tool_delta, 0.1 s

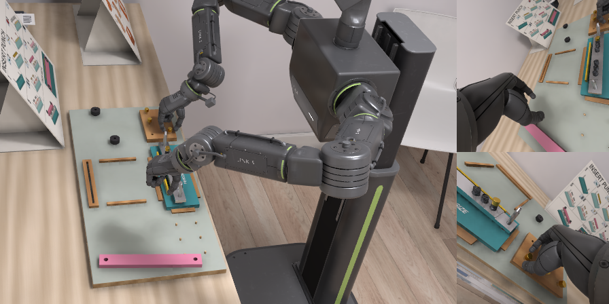R -11 1159 1533, 0 100 0, -97 0 -26, 11, tips 13 22 105, 13 56 105, 5 37 62, -8 33 55, -17 33 50. L -12 1035 1144, -1 100 0, 91 1 -42, 18, tips 12 -18 104, 13 -60 106, 6 -37 62, -9 -34 55, -18 -33 50. Base. Camera 1208, 8 62 78, 99 -14 0

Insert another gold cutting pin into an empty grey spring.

R500500500500500500493t500505500i500495500m500500500r500500500l500500500 L500500500500500500501t500500500i500500500m500500500l501500500
